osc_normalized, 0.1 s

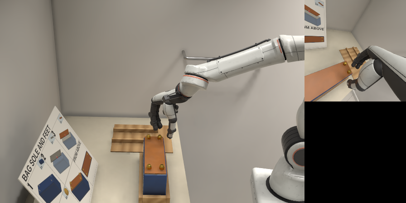R 547 -99 169, 1 0 -100, 70 -71 1, 54, tips 21 22 177, 33 95 178, 9 98 178, -14 57 94, -31 55 85. Base. Camera 431 1058 862, 12 -89 -45, -99 -16 4

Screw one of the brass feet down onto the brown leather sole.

[0.000, 0.000, 0.000, 0.000, 0.000, 0.000, 0.43, 0.000, 0.023, 0.000, 0.000, 0.000, 0.000, 0.000, 0.000, 0.000, 0.000, 0.000, 0.000, 0.000, 0.000, 0.000, 0.000, 0.000, 0.000]
